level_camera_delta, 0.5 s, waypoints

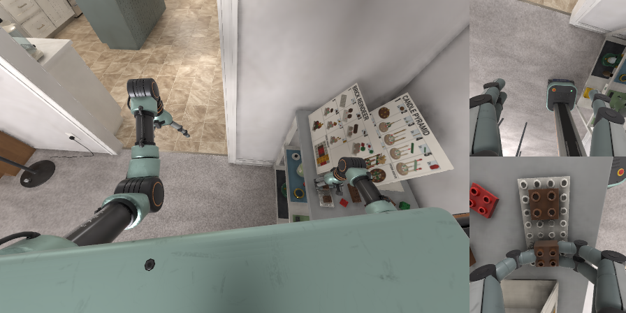R 454 818 287, 1 100 -1, -100 1 4, 26, tips 0 -23 129, 12 20 130, -12 20 130. L -281 585 433, 0 100 0, 99 0 10, 126, tips 0 75 145, 12 -74 147, -12 -74 147. Base. Camera 832, 0 87 49, 100 0 0

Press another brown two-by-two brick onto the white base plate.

R500512500500500500486t500513494i500488494m500488495 L500500500 B500500500
